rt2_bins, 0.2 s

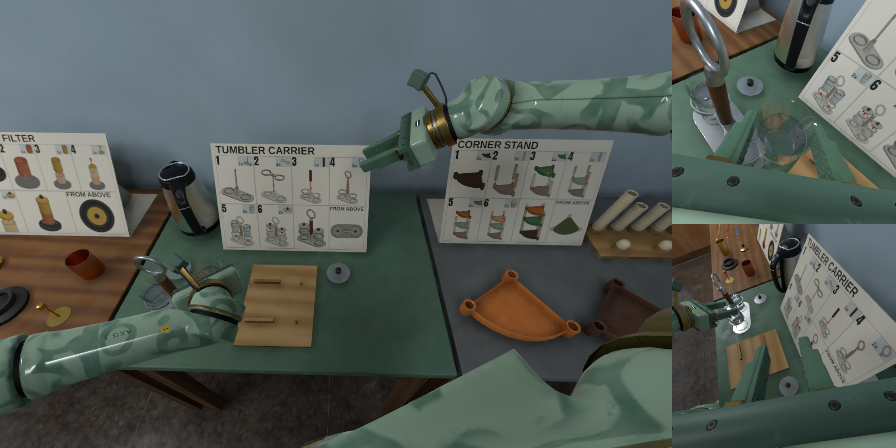R 503 -260 1140, 46 68 -57, 83 -56 0, 33. L 511 100 940, 82 14 -55, 18 -98 2, 57. Base. Camera 110 -30 1464, 61 -25 -75, -38 -92 0

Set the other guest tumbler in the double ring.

0 128 128 128 128 128 128 179 127 131 125 128 129 134 132 128 128 128
